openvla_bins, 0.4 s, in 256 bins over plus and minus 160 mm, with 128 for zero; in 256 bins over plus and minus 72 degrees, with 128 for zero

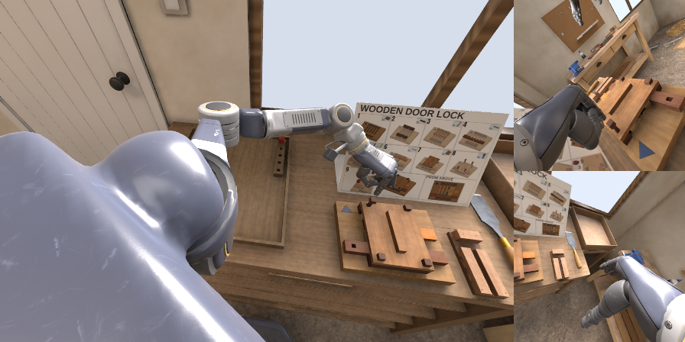R 542 186 251, 0 65 76, 81 -45 38, 96, tips 15 -12 123, 21 106 124, 4 106 125, -13 107 122, -28 104 102. L 335 57 624, 26 76 59, -75 -22 62, 0, tips 21 -44 81, 18 -48 125, 6 -43 75, -10 -40 66, -23 -39 59. Base. Head 54 49. Camera 643, 0 -65 -76

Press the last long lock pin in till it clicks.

128 128 128 128 128 128 255 128 128 128 128 128 128 128 128 128 128 128 128 128 128 128 129 129 130 128 128 128 0 128 128 128 128 128 128 128 128 128 128 128 128 128 128 128 128 128 128 128 128
